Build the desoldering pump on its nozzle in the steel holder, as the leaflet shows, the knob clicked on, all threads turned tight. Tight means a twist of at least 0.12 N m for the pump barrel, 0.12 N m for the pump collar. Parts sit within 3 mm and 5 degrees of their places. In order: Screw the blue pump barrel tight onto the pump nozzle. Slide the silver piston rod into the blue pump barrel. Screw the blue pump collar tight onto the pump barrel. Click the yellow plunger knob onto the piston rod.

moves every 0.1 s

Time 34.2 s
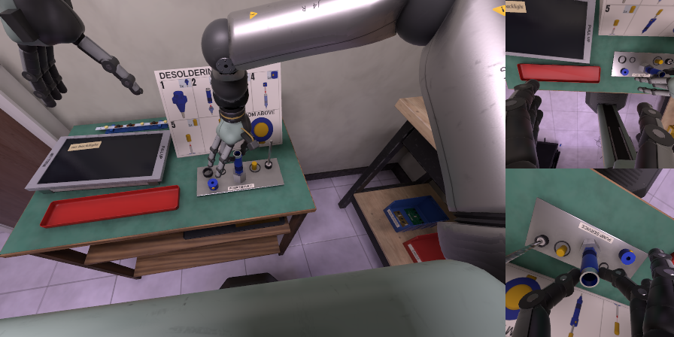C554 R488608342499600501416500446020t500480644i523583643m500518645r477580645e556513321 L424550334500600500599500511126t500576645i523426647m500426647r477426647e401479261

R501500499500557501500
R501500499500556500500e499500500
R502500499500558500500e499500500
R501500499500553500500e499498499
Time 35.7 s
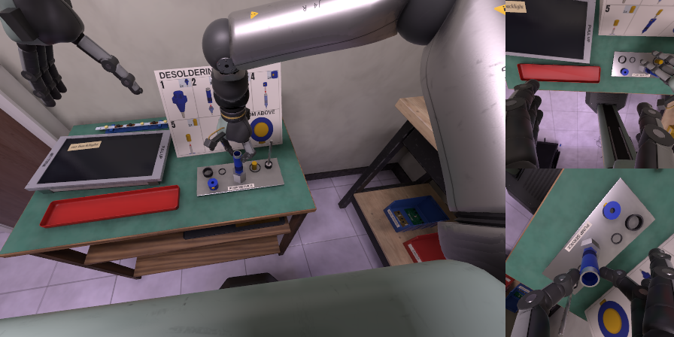C554 R488608342500600501419499558024t500478644i523583643m500520646r477580645e557513321 L424549334500600500599500511126t500576645i523426647m500426647r477426647e401479261

Rt500497500m500502500
R501497499t500494500i500506496m500506500r500507496
R501487499t500492500i500513491m500507500r500513492
R503476500t500495501i500514490r500514492e502485493
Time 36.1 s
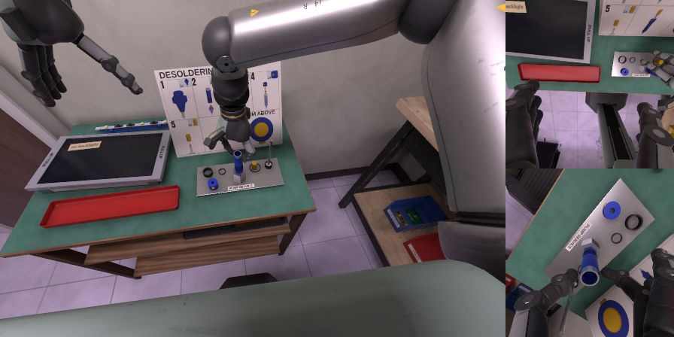C554 R488606342500600501419499558033t500474644i523588640m500524646r477585642e557512320 L424549334500600500599500511126t500576645i523426647m500426647r477426647e401479261

R513469505i500512491m500502501r500513491e509473487
R526468511i500509493r500511492e518474486
R539472518r500508493e528482488
R547480522500501500500e532491491
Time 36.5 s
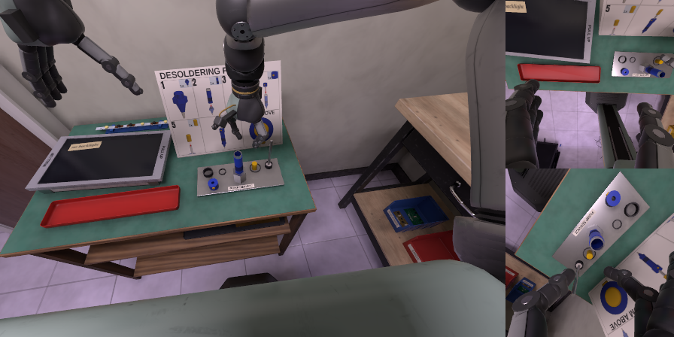C554 R498593347499600501419499558038t500471645i523601631m500527647r477600632e565502315 L424550334500600501599500511126t500576645i523426647m500426647r477426647e401479261

R544490520e528497494
R537499517500501500500i500501499e522502497
R523511509e512507502
R510518504
